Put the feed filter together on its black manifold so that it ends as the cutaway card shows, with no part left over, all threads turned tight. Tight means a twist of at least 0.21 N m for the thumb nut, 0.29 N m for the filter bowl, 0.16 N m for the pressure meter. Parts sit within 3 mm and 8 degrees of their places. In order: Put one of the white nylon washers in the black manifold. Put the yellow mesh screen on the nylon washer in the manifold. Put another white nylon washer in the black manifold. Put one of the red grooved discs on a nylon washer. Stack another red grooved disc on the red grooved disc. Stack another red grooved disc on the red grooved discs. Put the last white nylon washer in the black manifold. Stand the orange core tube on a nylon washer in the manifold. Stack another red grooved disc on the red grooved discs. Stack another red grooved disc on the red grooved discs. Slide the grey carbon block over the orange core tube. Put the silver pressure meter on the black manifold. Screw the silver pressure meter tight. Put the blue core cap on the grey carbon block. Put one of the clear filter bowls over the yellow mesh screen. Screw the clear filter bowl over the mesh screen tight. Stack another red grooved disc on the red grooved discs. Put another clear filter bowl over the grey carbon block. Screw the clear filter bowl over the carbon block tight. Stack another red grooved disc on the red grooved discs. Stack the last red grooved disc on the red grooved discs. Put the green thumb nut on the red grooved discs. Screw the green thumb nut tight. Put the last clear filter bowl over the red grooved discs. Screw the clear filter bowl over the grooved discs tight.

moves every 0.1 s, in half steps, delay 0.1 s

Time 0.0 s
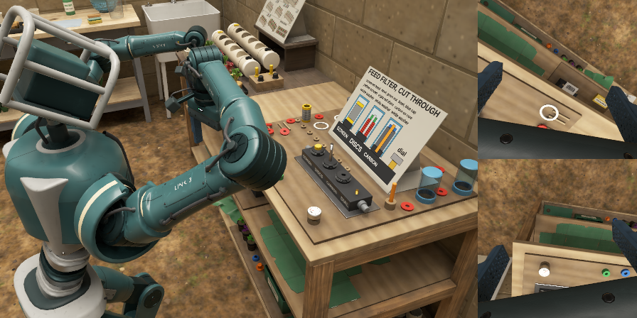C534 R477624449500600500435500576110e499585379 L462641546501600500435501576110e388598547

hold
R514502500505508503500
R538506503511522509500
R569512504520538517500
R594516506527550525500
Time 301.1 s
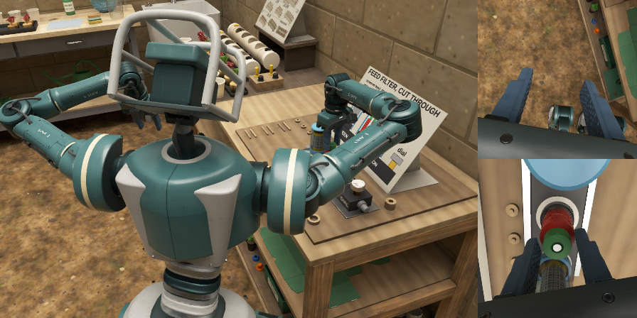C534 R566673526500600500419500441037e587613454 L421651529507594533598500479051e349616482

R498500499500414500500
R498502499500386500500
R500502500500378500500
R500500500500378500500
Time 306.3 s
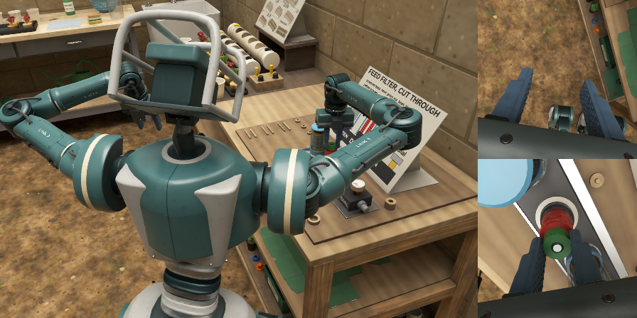C534 R566673526501600500598499481026e588617454 L421651529507594533598500479051e349616482

R497500501502622501500
R497502501502622501500
R497502501502622501500e498490499
R497502501502622501500
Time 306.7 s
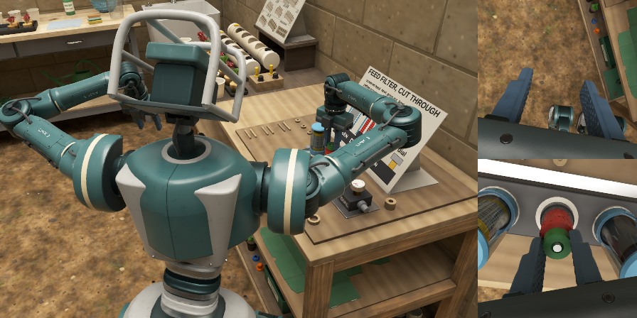C534 R566673526501600500537499407026e588616455 L421651529507594533598500479051e349616482

R497502501502622501500
R497502501502622501500
R497502501502622501500
R498502499500622500500e498490499
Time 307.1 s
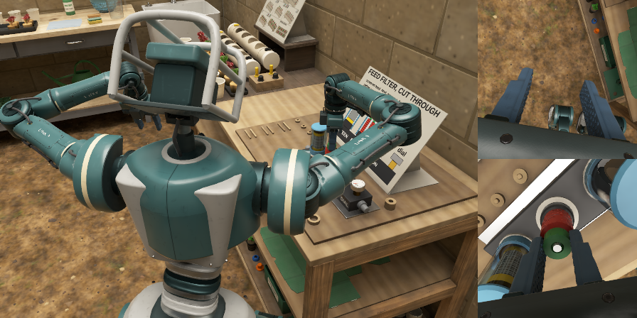C534 R566673526500600499462500408026e587615455 L421651529507594533598500479051e349616482

R498502499500614500500
R497502498500574500500
hold
R497502498500504500500
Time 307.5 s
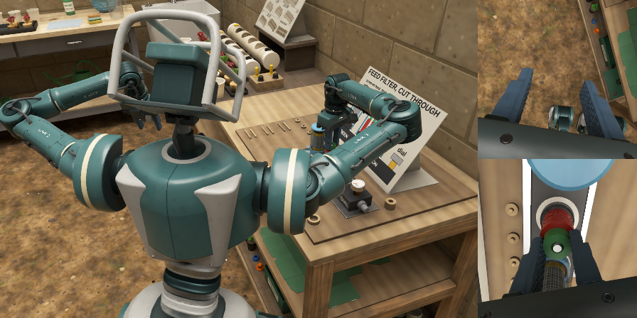C534 R566673526500600500419500442026e587614454 L421651529507594533598500479051e349616482

hold
R500500500500500500500
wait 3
R500500500500500500511
hold
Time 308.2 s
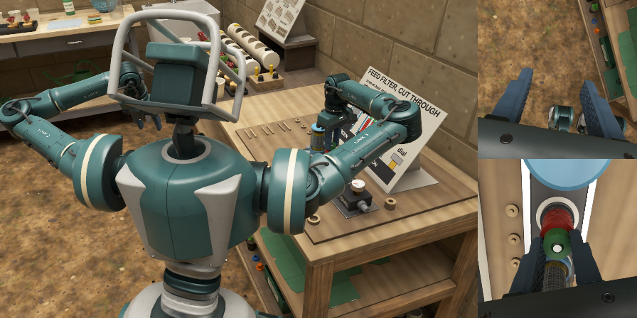C534 R566673526500600500419500442031e587614454 L421651529507594533598500479051e349616482

hold
R500500500
R500500500500496500500
R498500499500458500500
R498500499500412500500
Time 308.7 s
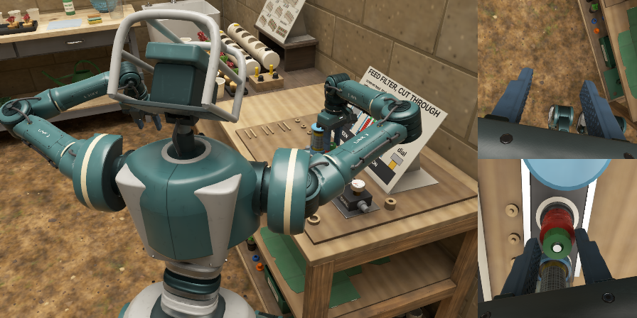C534 R566673526500600500421500439037e587614454 L421651529507594533598500479051e349616482

R498502499500386500500
R500500500500380500500
R500500500500378500500
R500500500502376501500e501500498
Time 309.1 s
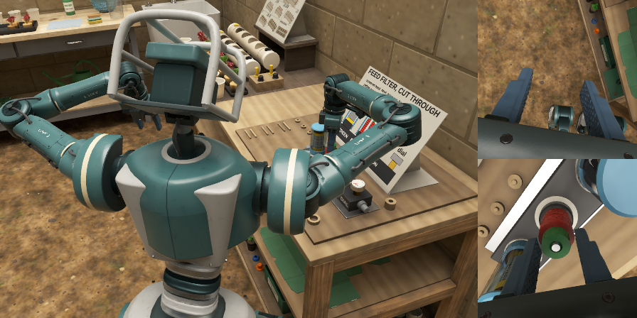C534 R566673526500600499490499400037e588616455 L421651529507594533598500479051e349616482

R500500500500378500500
R500500500501378498500
R500500500500380500500
R502500501500378500500
